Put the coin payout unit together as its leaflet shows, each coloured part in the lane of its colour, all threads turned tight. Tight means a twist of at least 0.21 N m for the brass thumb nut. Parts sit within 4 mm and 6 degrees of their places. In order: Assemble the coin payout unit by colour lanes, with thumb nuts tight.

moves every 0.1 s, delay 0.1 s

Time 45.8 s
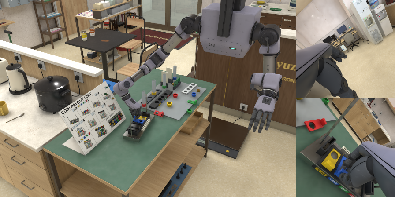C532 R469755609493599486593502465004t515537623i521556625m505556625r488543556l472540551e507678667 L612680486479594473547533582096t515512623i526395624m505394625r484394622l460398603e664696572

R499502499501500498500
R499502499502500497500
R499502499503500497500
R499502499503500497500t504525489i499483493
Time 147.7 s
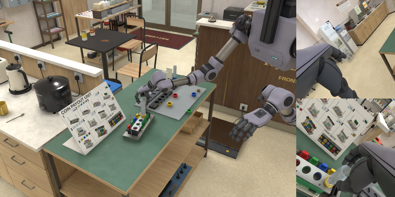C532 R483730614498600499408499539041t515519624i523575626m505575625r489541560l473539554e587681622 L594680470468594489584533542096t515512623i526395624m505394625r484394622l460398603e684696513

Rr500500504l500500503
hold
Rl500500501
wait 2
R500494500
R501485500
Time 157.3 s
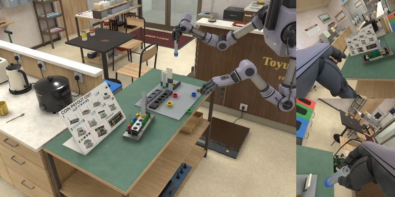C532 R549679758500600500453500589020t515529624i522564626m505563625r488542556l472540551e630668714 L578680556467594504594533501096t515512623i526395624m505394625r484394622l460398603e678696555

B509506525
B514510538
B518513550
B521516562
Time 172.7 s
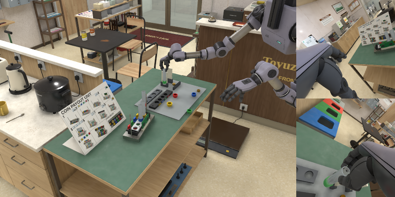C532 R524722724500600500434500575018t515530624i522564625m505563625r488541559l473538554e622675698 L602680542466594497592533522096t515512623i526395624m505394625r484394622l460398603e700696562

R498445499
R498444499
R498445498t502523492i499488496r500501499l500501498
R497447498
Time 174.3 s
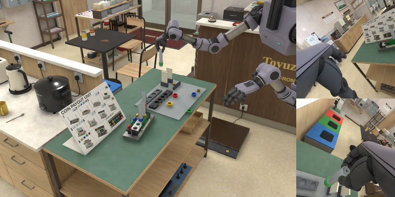C532 R517679713500600500431501572018t515530624i522564625m505563625r488543556l472540551e605665689 L602680535467594496591533525096t515512623i526395624m505394625r484394622l460398603e699696558

B549534572
B550534573
B549533572
B545530566
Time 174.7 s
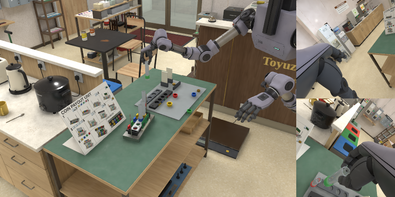C532 R488679652500600500417501556018t515530624i522564625m505563625r488543556l472540551e581665651 L609680497468594489583534544096t515512623i526395624m505394625r484394622l460398603e699696541

B538526557
Rt501523491m500490496l500501500 B529520544
B519512528
hold
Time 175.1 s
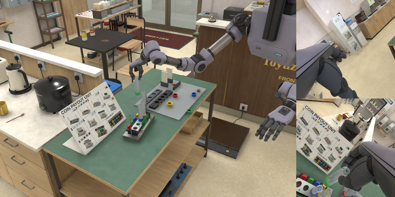C532 R475679602501600500409501542018t515530624i522564625m505563625r488543556l472540551e568665617 L621680469470594483575534557096t515512623i526395624m505394625r484394622l460398603e702696527

hold
hold
hold
hold
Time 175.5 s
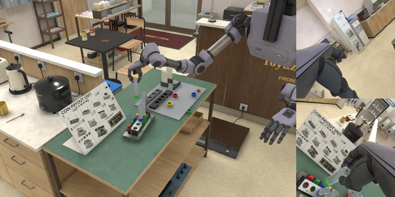C532 R474679597501600500408501540018t514531624i522564625m505563625r488543556l472541551e566665613 L622680467471594483574533559096t515512623i526395624m505394625r484394622l460398603e702696526

hold
R500502500
R501511498
R501523496
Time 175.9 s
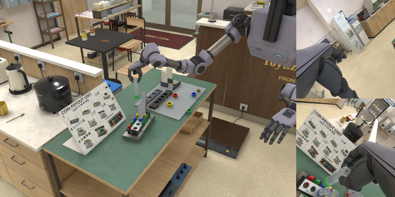C532 R474680597500600500408500540018t514531624i522564625m505563625r488543556l472541551e566665613 L622680466471594483574533559096t515512623i526395624m505394625r484394622l460398603e702696526

R502535495
R501543495500499501500
R501548495
R501550496
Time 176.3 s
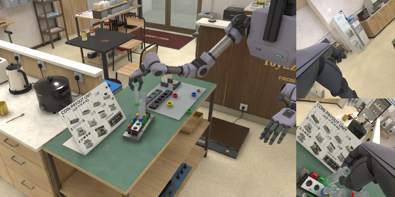C532 R474695595500600500408500539018t514531624i522564625m505563625r488543556l472541551e570669613 L622680466471594483574533559096t515512623i526395624m505394625r484394622l460398603e702696526

R501548497t504523492m500489495
R501548498
R501540499
R500532500
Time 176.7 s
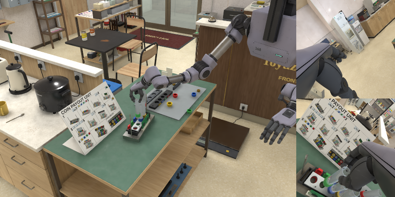C532 R475715594500600500408500539018t515530624i522564625m505563625r488543556l472541551e574673613 L622680466471594483574533559096t515512623i526395624m505394625r484394622l460398603e702696526

R500522500
R500513500
R500506500
hold
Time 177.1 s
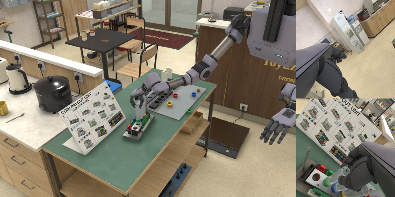C532 R475723594500600500408500539018t515530624i522564625m505563625r488543556l472541551e575673613 L622680466471594483574533559096t515512623i526395624m505394625r484394622l460398603e702696526

hold
R500500500
hold
R500500501
hold
R500500501
hold
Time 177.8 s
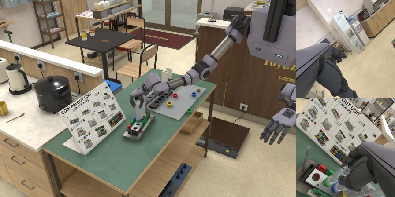C532 R475723594500600500408500539018t515530624i522564625m505563625r488543556l472541551e575674613 L622680466471594483574533559096t515512623i526395624m505394625r484394622l460398603e702696526

hold
R500501500
R499503500
R499505500501500500500
R499505500
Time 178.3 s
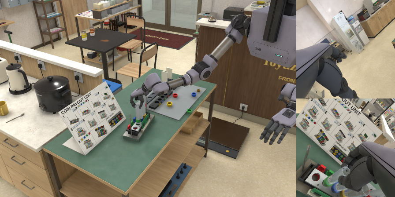C532 R475724594500600500408500539018t515530624i522564625m505563625r488543556l472541551e575673613 L622680466471594483574533559096t515512623i526395624m505394625r484394622l460398603e702696526

R499505500
R500504500
R500503500
R500502500
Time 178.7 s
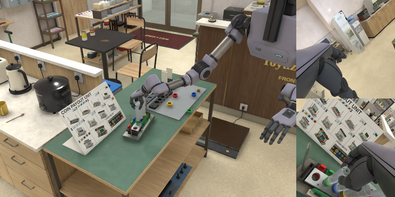C532 R474726594500600501408499539018t515530624i522564625m505563625r488543556l472541551e574673612 L622680466471594483574533559096t515512623i526395624m505394625r484394622l460398603e702696526

R500502500
Rt501523492
R500502500
R500504500
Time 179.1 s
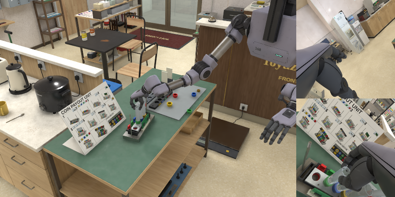C532 R474726594500600501408499539018t515530624i522564625m505563625r488543556l472541551e574673612 L622680466471594483574533559096t515512623i526395624m505394625r484394622l460398603e702696526

R500505500
R500505500
R500504500
R500504500
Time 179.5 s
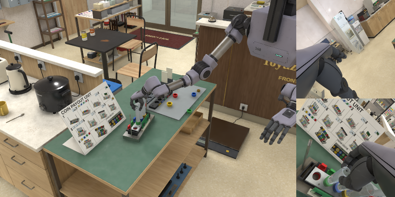C532 R474728594500600501408500539018t514530624i522563625m505563625r488543556l472541551e574673612 L622680466471594483574533559096t515512623i526395624m505394625r484394622l460398603e702696526

R500503500
hold
Rt504523492
hold
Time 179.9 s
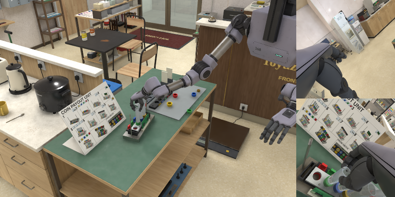C532 R474729594500600500408499539018t514530624i522563625m505563625r488543556l472541551e574673612 L622680466471594483574533559096t515512623i526395624m505394625r484394622l460398603e702696526

hold
R500501500t501512497i500494499m500494498
Rt499500500i500499500m500500501
Rt499500500i500501500m500501500
Rt499500500
Rt500500499i500501500m500501500
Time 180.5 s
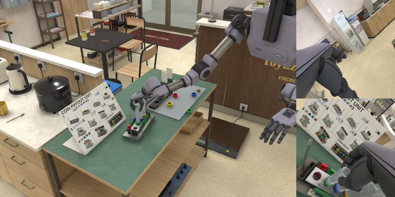C532 R474729594500600501408499539020t514528624i522564625m505563625r488543556l472541551e574672612 L622680466471594483574533559096t515512623i526395624m505394625r484394622l460398603e702696526

Ri500501500m500501500
Rt500495500i500505500m500505500
Rt500491501i501510500m500510500r500498505l500498504
Rt501490501m500510500r500499505l500499504
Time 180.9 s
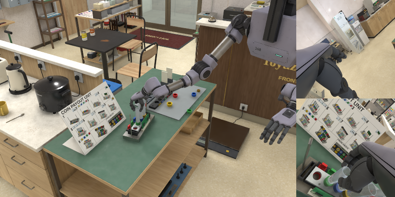C532 R474730594500600501408499539025t514527624i522567625m505566625r488543556l472541551e574672612 L622680466471594483574533559096t515512623i526395624m505394625r484394622l460398603e702696526

Rt501494500m500506500r500499505l500499504
Rr500499505l500499504
Rr500499505l500499504
Rl500499503
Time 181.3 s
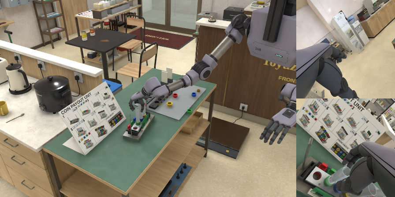C532 R474730594500600501408499539043t515518624i523576625m505576625r489540564l473538557e574672612 L622680466471594483574533559096t515512623i526395624m505394625r484394622l460398603e702696526

Rl500499502
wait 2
R500493500
R500480500
R501468505
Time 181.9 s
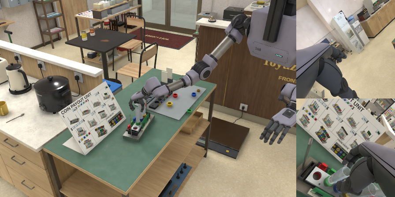C532 R474729594500600500408499539043t515518624i523576625m505576625r489540566l473537559e574673612 L622680466471594483574533559096t515512623i526395624m505394625r484394622l460398603e702696526

R502460515500501500500
R504465530500502500500
R505478544500504500500
R507491553500504499500
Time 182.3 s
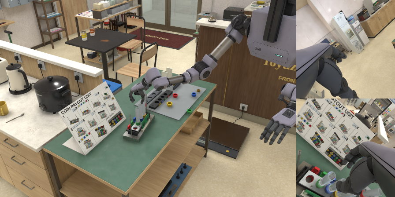C532 R475714600499600500409499540043t515518624i523576625m505576625r489540566l473537559e575675618 L622680466471594483574533559096t515512623i526395624m505394625r484394622l460398603e702696526

R508496557500505499500
R508498558500505500500
R507499556500505500500
R507499557500504499500
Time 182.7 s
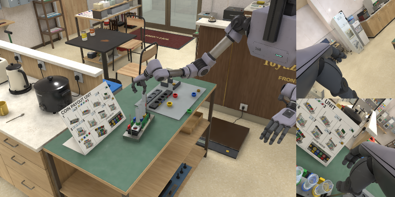C532 R478712622499600500411499546043t515518624i523576625m505576625r489540566l473537559e577679637 L622680466471594483574533559096t515512623i526395624m505394625r484394622l460398603e702696526

R507498556500504499500
R508500555500505500500
R508504554500505500500
R506513545500504499500
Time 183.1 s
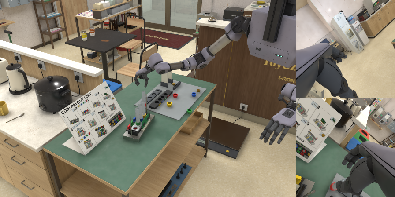C532 R481712645499600500415499552043t515518624i523576625m505576625r489540566l473537559e580676660 L622680466471594483574533559096t515512623i526395624m505394625r484394622l460398603e702696526

R503522531
R502526514500501500500
R501520505
R500511501
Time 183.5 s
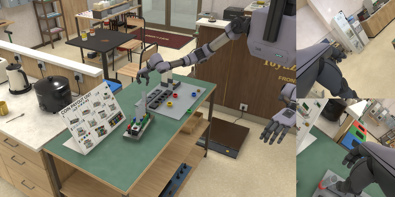C532 R483719659500600500416500555043t515518624i523576625m505576625r489540566l473537559e583674670 L622680466471594483574533559096t515512623i526395624m505394625r484394622l460398603e702696526

R500505500
hold
hold
hold
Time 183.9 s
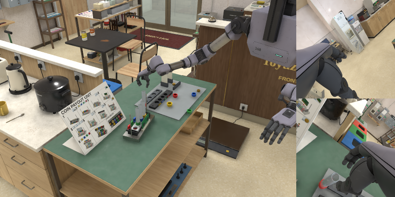C532 R483722659500600500417500555043t515518624i523576625m505576625r489540566l473537559e584675669 L622680466471594483574533559096t515512623i526395624m505394625r484394622l460398603e702696526

R499508500
R499517499499501500500
R500524499
R500525499
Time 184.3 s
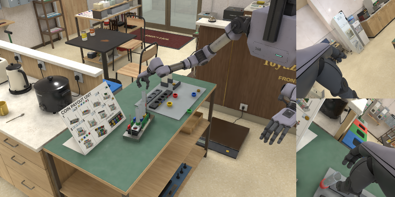C532 R483727659500600499417500556043t515518624i523576625m505576625r489540566l473537559e584676667 L622680466471594483574533559096t515512623i526395624m505394625r484394622l460398603e702696526

R500523500
R500519500
R500512500
R500507500
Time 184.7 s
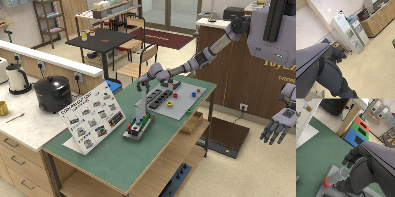C532 R483735659500600499417500556043t515518624i523576625m505576625r489540566l473537559e584678662 L622680466471594483574533559096t515512623i526395624m505394625r484394622l460398603e702696526

R500504500
hold
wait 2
Rt500503500i500497500m500497500
Rt500507500i499493500m500493500
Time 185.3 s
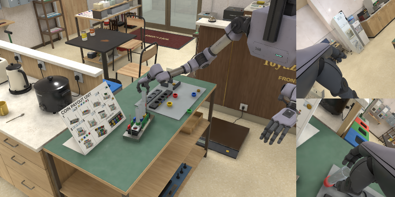C532 R483737659500600499417500556043t515518624i523576625m505576625r489540566l473537559e584679661 L622680466471594483574533559096t515512623i526395624m505394625r484394622l460398603e702696526

Rt500510500i499490500m500491500
Rt500511500i499489500m500490500
Rt500509500i500495500m500495500
Rt500499500i500499500m500499500
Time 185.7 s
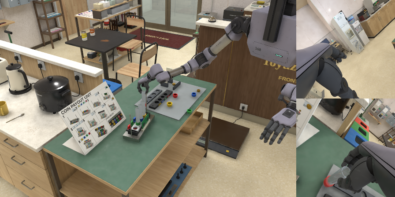C532 R483737659500600499417500556025t515527624i522566626m505566625r489540566l473537559e584679661 L622680466471594483574533559096t515512623i526395624m505394625r484394622l460398603e702696526

R501500500t501508497i500495498m500496498r500500499l500500499
Rt502518494i499490496m500492496r500500497l500500498
Rt503525491i499487496m500489495l500500497
Rr500500497
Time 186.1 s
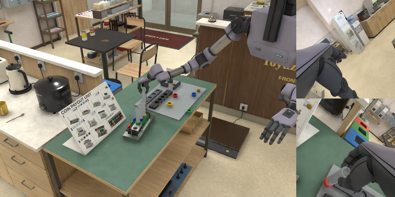C532 R483737659500600500417500556023t515527624i522565625m505565625r489540565l473537559e585679662 L622680466471594483574533559096t515512623i526395624m505394625r484394622l460398603e702696526

R499493500m500489496r500500497l500500498
R500480500t502522493i499487496l500500498
R499466500r500500497l500500498
R499454500
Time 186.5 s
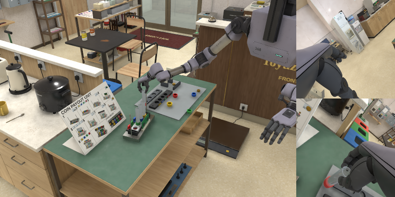C532 R483733659500600500417500556021t515529624i522564625m505565625r489540561l473537555e584678663 L622680466471594483574533559096t515512623i526395624m505394625r484394622l460398603e702696526

R499447500r500501497l500501498
R500444500
R500444498
R499444494500499499500t503523492i499488496r500501499l500501498
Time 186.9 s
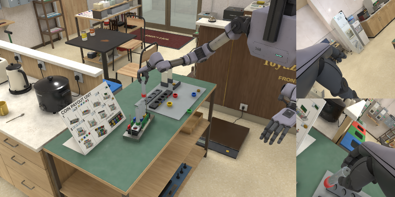C532 R483713659499600500417499556021t515529624i522564625m505565625r488541557l473538553e582672673 L622680466471594483574533559096t515512623i526395624m505394625r484394622l460398603e702696526

R497446486500497499500
R495450475500495499500
R494461464500494499500
R492471453500492500500t502521493i499489496m500490496r500501499l500501499
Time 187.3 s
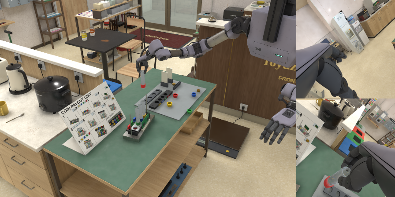C532 R482694655499600500416500554021t515529624i522564625m505565625r488542557l472539551e576665674 L622680466471594483574533559096t515512623i526395624m505394625r484394622l460398603e702696526

R491482447500491500500t502518494i499491497m500491496
R490491444500491500500t502517495m500492497l500501500
R490495444500491500500t502516496i499492498
R491496444500490500500
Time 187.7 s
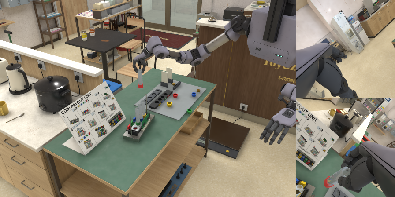C532 R479683633500600499410500543021t515528624i522564625m505565625r488543556l472540550e570670651 L622680466471594483574533559096t515512623i526395624m505394625r484394622l460398603e702696527

R491496444500490500500
R491497445500491500500
R491499444500491500500
R491503444500491500500
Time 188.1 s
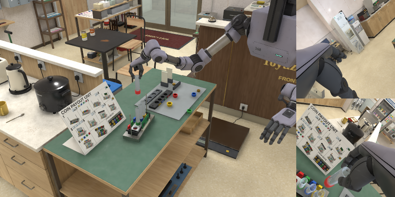C532 R475681610500600500405501530021t515528624i522564625m505565625r488543556l472540551e567669628 L622680466471594483574533559096t515512623i526395624m505394625r484394622l460398603e702696527

R491514449500491500500
R493527456500492501500t502518494i499491497
R495540467500494501500t503520494i499490497m500491497
R497550479t503523492i499489496m500490496
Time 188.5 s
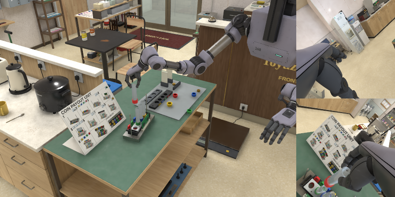C532 R471686589501600500402501518021t515528624i522564625m505565625r488543556l472540551e567665612 L622680466471594483574534559096t515512623i526395624m505394625r484394622l460398603e702696527

R498554491499499500500i499488496m500489495
R500557498
R501554501t503523492
R501545502500500501500
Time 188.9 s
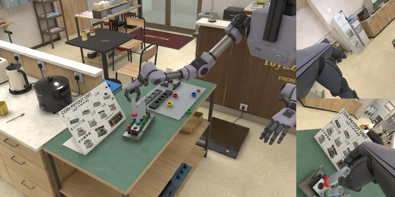C532 R470707583501600500401501514021t515529624i522564625m505565625r488543556l472540551e570667608 L622680466471594483574533559096t515512623i526395624m505394625r484394622l460398603e702696526

R500534502
R500523502
R500513501
R500505501t502516495i499492498m500492497
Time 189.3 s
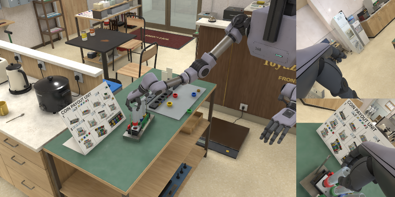C532 R470722583501600500401501514021t515529624i522564625m505565625r488543556l472540551e571668608 L622680466471594483574533559096t515512623i526395624m505394625r484394622l460398603e702696526

hold
hold
hold
hold
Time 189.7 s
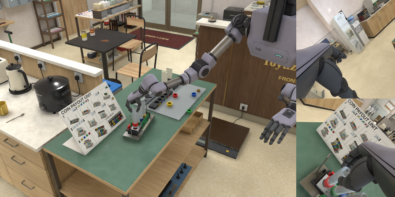C532 R470723583500600500401500514021t515529624i522564625m505565625r488543556l472540551e571668608 L622680466471594483574533559096t515512623i526395624m505394625r484394622l460398603e702696526

R499501500499500500500
R499503500
R499505500499500501500
R500505500499500501500
